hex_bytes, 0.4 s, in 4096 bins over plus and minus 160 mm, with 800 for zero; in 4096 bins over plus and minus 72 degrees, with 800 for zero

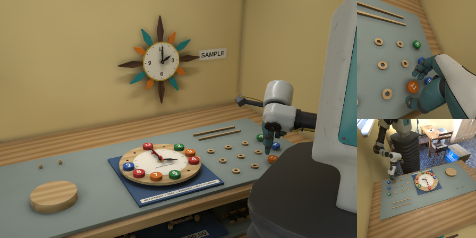R 276 511 1066, 0 100 0, 24 0 97, 45, tips 15 17 124, 24 76 125, 6 77 125, -10 40 66, -22 39 59. Base. Camera 590, 0 37 93, 100 0 0

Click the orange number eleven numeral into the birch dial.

7538A09438028088BF872800800800800800800800800800800800800800800800800800800
